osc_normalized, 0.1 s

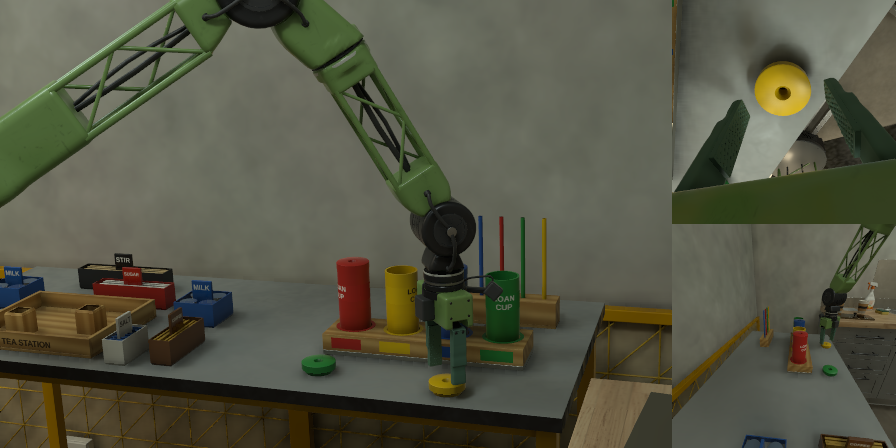R 891 -172 39, 0 0 -100, -3 -100 0, 78. Base. Camera 192 -1573 675, 34 91 -24, 93 -36 -5

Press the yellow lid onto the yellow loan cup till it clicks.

[-0.001, 0.000, -0.038, 0.000, 0.000, 0.000, -0.49, 0.000, 0.000, 0.000]
